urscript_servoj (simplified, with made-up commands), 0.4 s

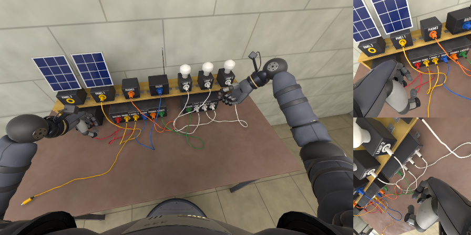R joints 45 37 -26 83 86 -95 97, 565 -181 231, -17 95 -26, 28 -20 -94, 7, tips 18 31 106, 18 63 108, 6 44 74, -10 41 66, -21 39 59. L joints -11 48 16 132 48 -80 51, 424 324 182, 5 -38 -92, -93 -35 9, 11, tips 17 -28 107, 18 -66 108, 6 -44 74, -10 -41 66, -22 -39 60. Torso joints 773. Base. Head 0 53. Camera 125 0 656, 61 0 -80, 0 -100 0
right: servoj([0.7769, 0.6522, -0.4507, 1.4432, 1.4939, -1.6589, 1.6954])
right: rq_move(236)
right: set_thumb([0.018, 0.031, 0.106])
right: set_index([0.018, 0.063, 0.108])
right: set_middle([0.006, 0.044, 0.074])
right: set_ring([-0.010, 0.041, 0.066])
right: set_little([-0.021, 0.039, 0.059])
left: servoj([-0.1980, 0.8362, 0.2764, 2.3091, 0.8387, -1.3970, 0.8914])
left: rq_move(225)
left: set_thumb([0.017, -0.028, 0.107])
left: set_index([0.018, -0.066, 0.108])
left: set_middle([0.006, -0.044, 0.074])
left: set_ring([-0.010, -0.041, 0.066])
left: set_little([-0.022, -0.039, 0.060])
set_torso([0.773])
set_base([0.000, 0.000, 0.0000])
set_head([0.0004, 0.9199])

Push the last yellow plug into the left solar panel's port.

right: servoj([0.7776, 0.6517, -0.4514, 1.4425, 1.4929, -1.6588, 1.6957])
right: set_middle([0.006, 0.044, 0.075])
left: servoj([-0.3949, 0.8750, 0.5378, 2.1960, 1.2164, -1.3006, 0.3960])
left: rq_move(224)
left: set_thumb([0.018, -0.028, 0.107])
left: set_middle([0.006, -0.044, 0.073])
left: set_ring([-0.010, -0.041, 0.065])
left: set_little([-0.021, -0.039, 0.060])
set_base([0.000, 0.000, 0.0002])
